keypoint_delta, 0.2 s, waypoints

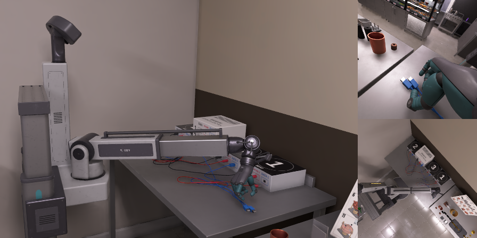R 303 641 1282, 26 95 -19, -77 8 -63, 21, tips 17 20 106, 17 76 105, 6 36 86, -9 32 79, -18 32 70. Base. Camera 683, 1 24 97, 100 -3 0

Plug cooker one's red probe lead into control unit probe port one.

R498496502499500500507500504t500500500i500500500m500500500r500500499l500500501 B500500500
